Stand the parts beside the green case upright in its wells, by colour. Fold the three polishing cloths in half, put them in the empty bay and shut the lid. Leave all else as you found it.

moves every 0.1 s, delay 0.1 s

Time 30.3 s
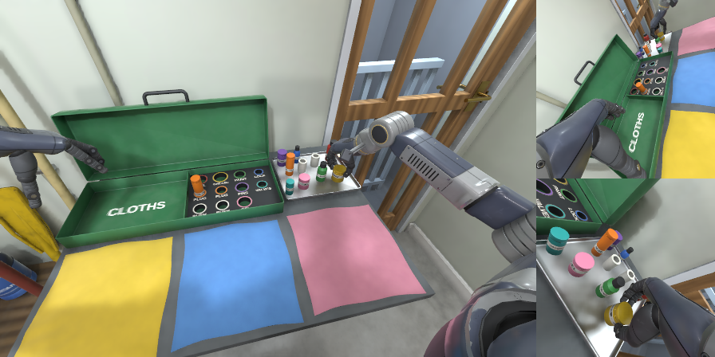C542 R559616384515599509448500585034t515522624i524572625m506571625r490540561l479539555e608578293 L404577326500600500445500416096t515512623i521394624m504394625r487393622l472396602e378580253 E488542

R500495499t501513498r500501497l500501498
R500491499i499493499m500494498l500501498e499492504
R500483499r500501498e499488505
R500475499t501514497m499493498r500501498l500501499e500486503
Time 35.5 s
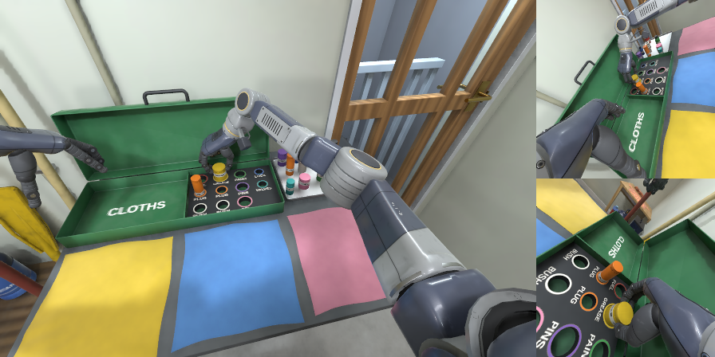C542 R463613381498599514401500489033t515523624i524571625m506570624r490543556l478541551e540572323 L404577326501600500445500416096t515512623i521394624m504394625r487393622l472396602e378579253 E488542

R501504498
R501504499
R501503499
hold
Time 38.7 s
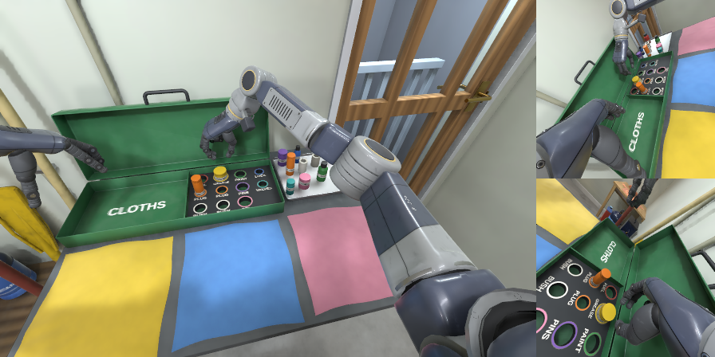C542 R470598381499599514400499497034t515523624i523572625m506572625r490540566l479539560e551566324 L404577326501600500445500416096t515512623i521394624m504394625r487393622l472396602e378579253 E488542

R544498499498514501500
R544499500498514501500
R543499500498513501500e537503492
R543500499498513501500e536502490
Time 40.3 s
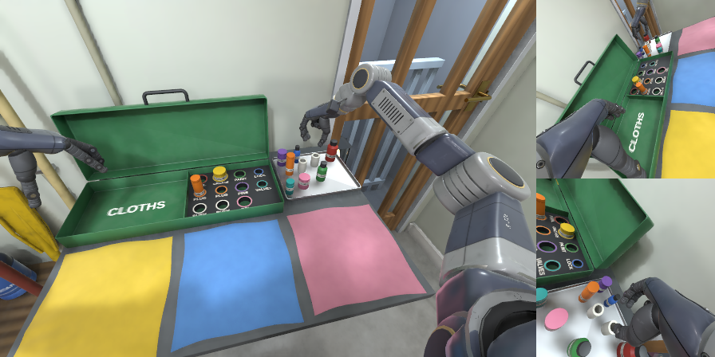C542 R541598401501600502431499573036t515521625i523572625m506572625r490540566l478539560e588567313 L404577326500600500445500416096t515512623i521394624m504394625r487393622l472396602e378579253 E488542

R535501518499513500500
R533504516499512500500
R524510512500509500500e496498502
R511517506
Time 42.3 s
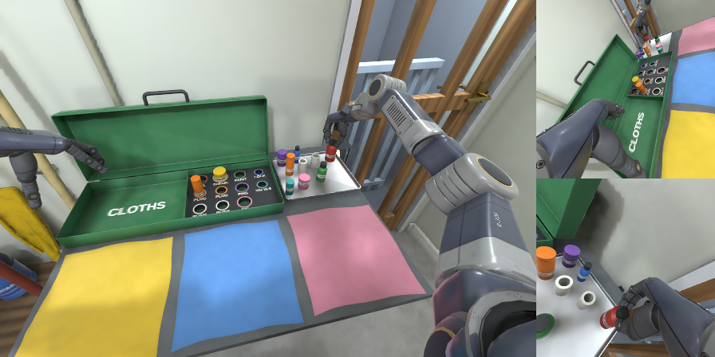C542 R557607410501600500448500585019t515530625i524564626m506563626r490540566l478539560e586569314 L404577326500600500445500416096t515512623i521394624m504394625r487393622l472396602e378580253 E488542

Rt501516495i499497498m500495497r500500497l501500498
Rt502518495i499496498m499493497l501501497
R499500498t501513496m500494497r500500497
Rr500500497l501501497
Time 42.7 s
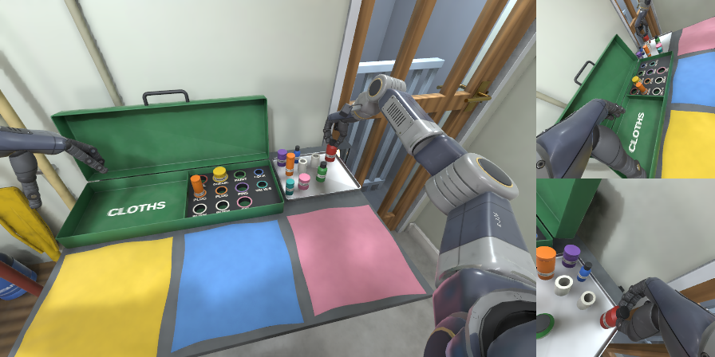C542 R557607410501600500448500585016t515532624i524564625m506563625r490540563l479539557e586569314 L404577326500600500445500416096t515512623i521394624m504394625r487393622l472396602e378580253 E488542

Ri499494498
Rr500500497l500500498
Rt501513496m499493498r500500497l500500498
Ri499494498l500500498
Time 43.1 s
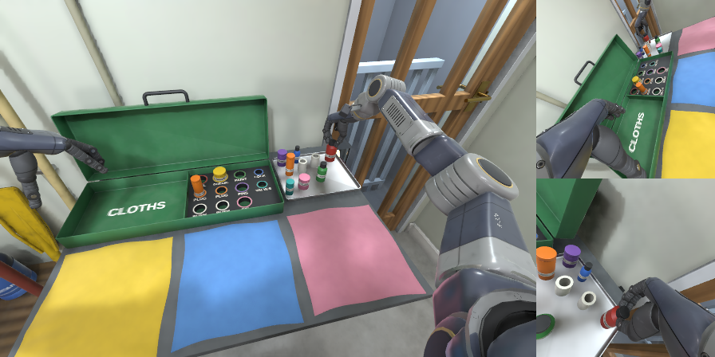C542 R557607410501600500448500585017t515532624i523564625m506563625r490540560l479540554e586569314 L404577326500600500445500416096t515512623i521394624m504394625r487393622l472396602e378580253 E488542

R500496498t501514496i499493498r500501497l500501498
R500491499l500501498
R500482499m500493497
R500474498t502515495r500501499l500501499
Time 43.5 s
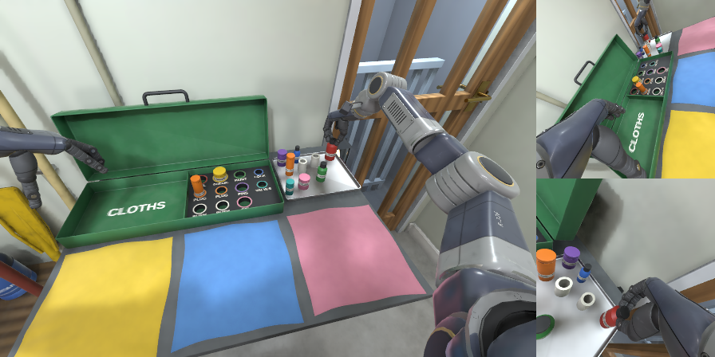C542 R557604410501600500448500585016t515532624i523564625m506562625r490541557l478541552e586567314 L404577326500600500445500416096t515512623i521394624m504394625r487393622l472396602e378580253 E488542

R500465498t502516495i499492498m500492497
R499460498t502517495r500501499
R493464495r499501499
R486472491e497484500
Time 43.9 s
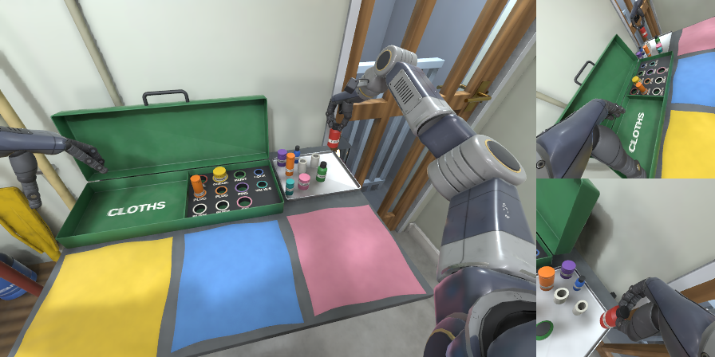C542 R556588410500600500448500585016t516532624i524564625m506562625r490542556l478542551e584559315 L404577326500600500445500416096t515512623i521394624m504394625r487393622l472396602e378580253 E488542

R476484485e505491496
R468494480
R464499478
R463500478
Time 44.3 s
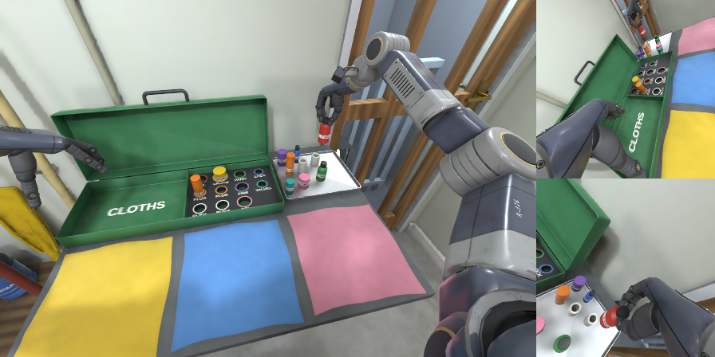C542 R543584402501600500448500585016t516532624i524564625m506563625r489542556l478542551e587557313 L404577326500600500445500416096t515512623i521394624m504394625r487393622l472396602e378579253 E488542

R462499478
R463499478e497498502
R463499478e496496501
R463499478e493496503
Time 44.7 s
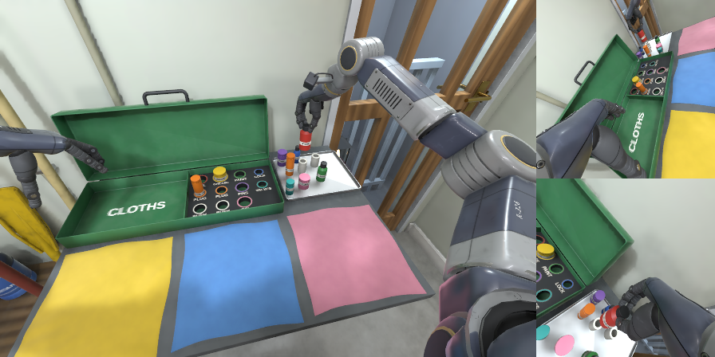C542 R526584393501600500448500585016t516532624i524564625m506563625r489542556l478542551e587556313 L404577326500600500445500416096t515512623i521394624m504394625r487393622l472396602e378579253 E488542

R463499479e490497505
R463499479e488495506
R462500480e485496507
R461499483e480496509
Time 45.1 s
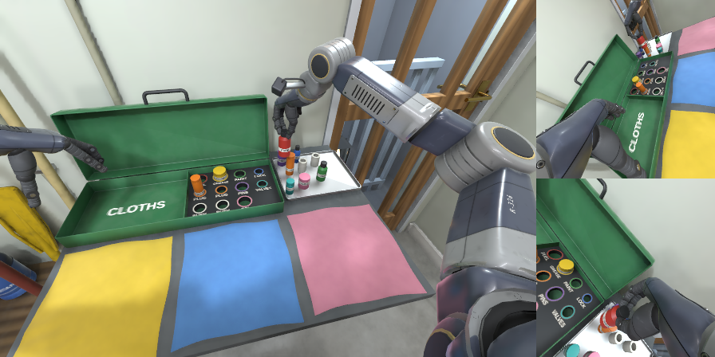C542 R509584384501600500448500585016t516532624i524564625m506563625r489542556l478542551e582554316 L404576326500600500445500416096t515512623i521394624m504394625r487393622l472396602e378579253 E488542

R461499488e476496510
R459499493e470497511
R458500495t500516495i499491497r500501500e467495510
R458500496
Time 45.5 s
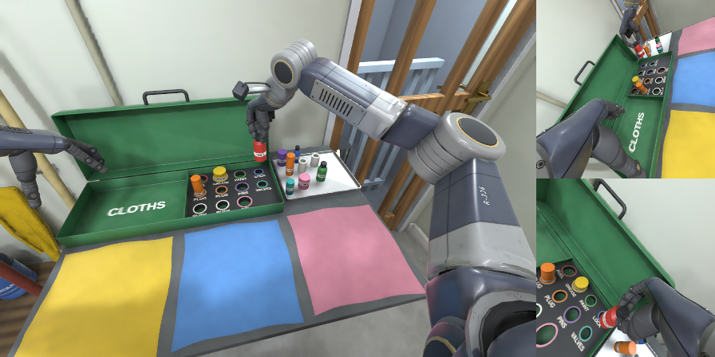C542 R490584381501600500448501585016t516532624i524564625m506563625r490543556l478542551e570552320 L404577326500600500445500416096t515512623i521394624m504394625r487393622l472396602e378579253 E488542

R459498496
R459499496
R459499497e462497503
R458499496e462496500
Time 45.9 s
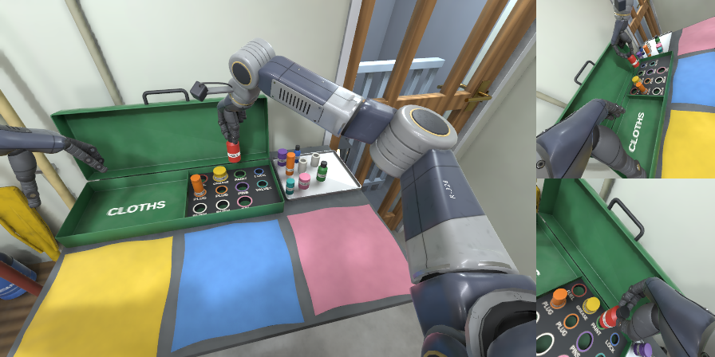C542 R472584379501600499448501585016t515532624i524563625m506563625r490543556l478542551e554551323 L404577326500600500445500416096t515512623i521394624m504394625r487393622l472396602e378579253 E488542

R458499496501500501500
R459500496
R463502496
R468507497
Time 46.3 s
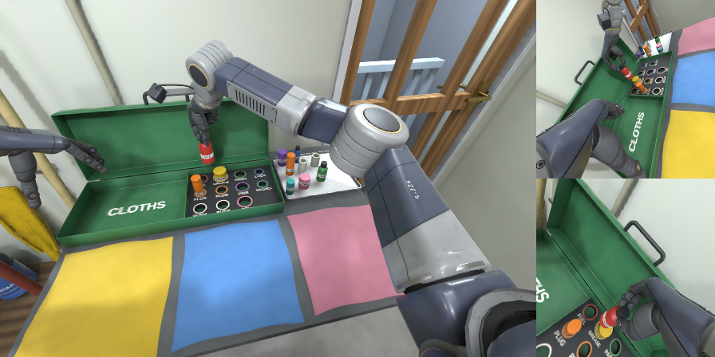C542 R453585378500600500448500585016t515532624i524563625m506563625r490543556l478542551e536551321 L404577326500600500445500416096t515512623i521394624m504394625r487393622l472396602e378579253 E488542

R479519498
R490530499t502516495m500491496e491512500
R498530499
R501525499
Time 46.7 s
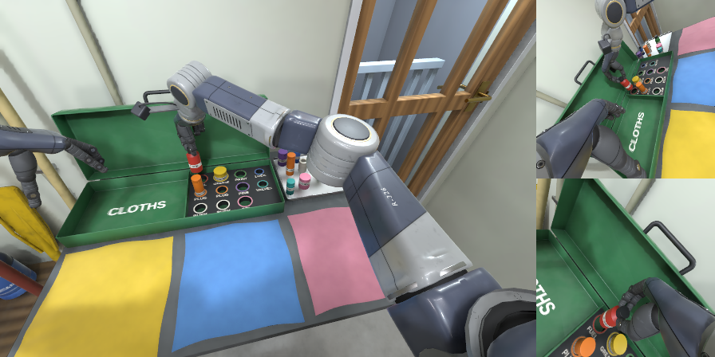C542 R446596378500600500448500585016t515532624i524563625m506562625r490543556l478542551e531555321 L404577326500600500445500416096t515512623i521394624m504394625r487393622l472396602e378579253 E488542

R502517499
R501510498
R501504499
hold
